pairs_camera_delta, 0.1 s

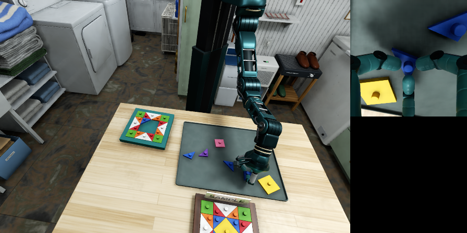R 318 250 762, -4 68 73, 30 -69 66, 24, tips 0 -20 137, 18 10 137, -18 10 136. Base. Camera 732, 4 -69 -73

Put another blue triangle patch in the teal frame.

position x=+0 y=+2 z=+2 rotation rx=-0.1 ry=+0.0 rz=+0.0 grip=+1 thumb thumb_x=+0 thumb_y=+0 thumb_z=+0 index index_x=+1 index_y=+0 index_z=+0 middle middle_x=+0 middle_y=+0 middle_z=+0 | base forward=+0 left=+0 turn_left=+0.0
